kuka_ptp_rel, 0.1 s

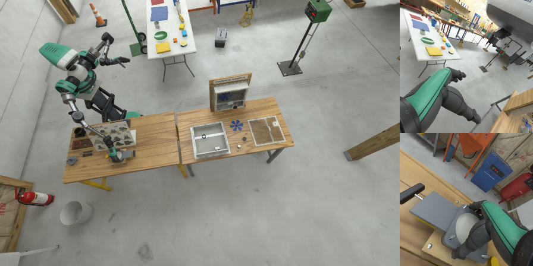R joints 66 51 -95 37 58 -42 78, 548 -624 57, 8 0 -100, 41 -91 3, 96, tips 16 -15 121, 21 111 122, 5 109 124, -12 108 121, -28 101 104. L joints 123 51 -103 133 -127 115 5, 457 220 484, 89 0 -45, 5 -99 10, 96, tips 15 12 123, 21 -106 124, 4 -106 125, -13 -107 122, -28 -104 102. Torso joints 402. Base. Camera 1607 -1000 1757, -16 42 -89, 97 23 -7

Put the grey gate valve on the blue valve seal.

R: PTP_REL {A1 0.07, A2 0.26, A3 -0.06, A4 0.52, A5 -0.28, A6 -0.13, A7 0.36}
R: GRIP(95.1)
L: PTP_REL {A1 0.05, A2 0.22, A3 0.01, A4 0.20, A5 -0.01, A6 0.00, A7 -0.01}
